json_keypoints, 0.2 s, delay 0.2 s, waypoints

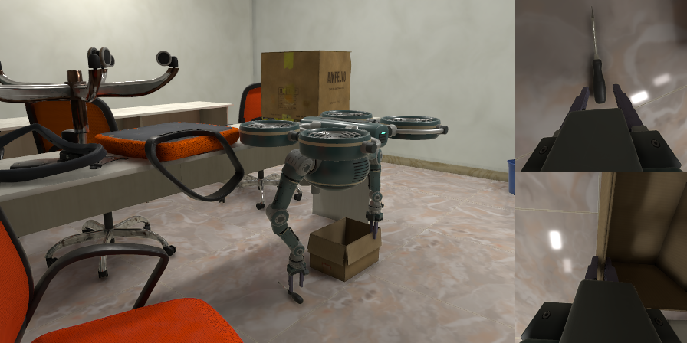R 74 -456 178, 0 0 -100, 100 3 0, 11. L 128 90 70, 15 -16 -98, -22 -97 12, 46. Camera -1031 1351 1075, 72 -64 -25, -67 -74 -1
{"right": {"points": [74.0, -456.3, 297.7, 58.4, -456.9, 177.7, 89.6, -455.9, 177.7]}, "left": {"points": [109.8, 109.0, 187.0, 120.9, 57.8, 74.1, 135.3, 121.9, 65.9]}}

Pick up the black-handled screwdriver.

{"right": {"points": [64.1, -470.3, 297.5, 34.3, -471.5, 177.4, 94.5, -469.3, 177.6]}, "left": {"points": [109.4, 108.5, 187.1, 120.5, 57.1, 74.2, 135.0, 121.3, 66.0]}}
